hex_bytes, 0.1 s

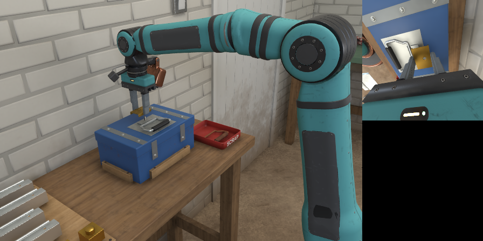R -152 427 1003, 0 100 0, -78 0 62, 39. Camera 603, -2 43 90, 100 4 0

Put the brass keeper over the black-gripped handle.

8007D482C800800800BB8
